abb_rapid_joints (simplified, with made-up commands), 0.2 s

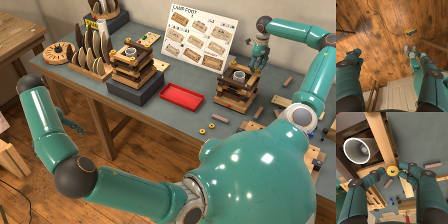R joints 123 93 -118 88 112 -81 93, 449 -483 185, -1 0 -100, 15 -99 0, 30, tips 0 -24 145, 12 23 147, -12 23 147. L joints -6 137 20 77 135 -95 94, 401 458 358, 0 -1 -100, 0 -100 1, 126, tips 0 75 145, 12 -74 147, -12 -74 147. Torso joints 472. Base. Camera -316 449 1112, 60 -34 -73, -53 -84 -5
T_ROB_R: MoveAbsJ [123.3,93.1,-118.1,87.7,112.3,-81.2,92.6], v10, fine, tool0;
T_ROB_R: g_MoveTo 29.6;
T_ROB_R: Set_thumb [0.0,-23.9,145.4];
T_ROB_R: Set_index [11.5,22.9,146.5];
T_ROB_R: Set_middle [-11.5,22.7,146.9];
T_ROB_L: MoveAbsJ [-6.3,137.2,19.6,77.4,135.2,-95.2,93.6], v10, fine, tool0;
T_ROB_L: g_MoveTo 126.1;
T_ROB_L: Set_thumb [0.0,75.1,145.4];
T_ROB_L: Set_index [11.5,-74.1,146.5];
T_ROB_L: Set_middle [-11.5,-74.1,146.5];
Set_torso [471.5];
Set_base [0.0,0.0,0.0];

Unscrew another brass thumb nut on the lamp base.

T_ROB_R: MoveAbsJ [125.2,92.7,-121.0,87.6,113.0,-80.0,120.7], v60, fine, tool0;
T_ROB_R: g_MoveTo 28.5;
T_ROB_R: Set_thumb [0.0,-23.1,145.3];
T_ROB_R: Set_index [11.5,22.7,146.5];
T_ROB_R: Set_middle [-11.5,21.3,146.9];
T_ROB_L: MoveAbsJ [-6.6,137.3,19.6,77.3,135.3,-95.0,93.5], v10, fine, tool0;
Set_base [-0.1,0.1,0.0];
